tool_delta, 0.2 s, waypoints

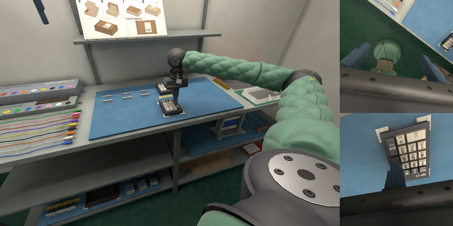R 31 395 651, 0 100 0, -95 0 -32, 0. L -352 24 375, 0 100 0, 77 0 64, 110. Base. Camera 461, 0 60 80, 100 0 0

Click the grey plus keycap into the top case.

R500500503 L500500500 B500500500
